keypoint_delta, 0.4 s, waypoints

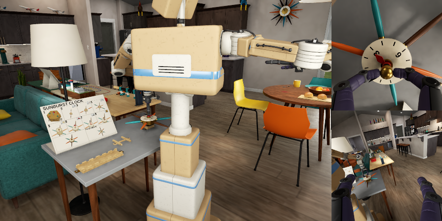R 577 143 1171, -55 14 82, 82 27 50, 126, tips 0 -74 146, 0 74 147. L -141 528 1550, -1 100 0, 13 0 -99, 22, tips 0 19 131, 0 -19 131. Base. Camera 637, -1 31 95, 100 2 0

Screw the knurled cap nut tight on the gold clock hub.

R500500500500500501500500501 L499501501485499518517499479t500494495i500513493 B500500500
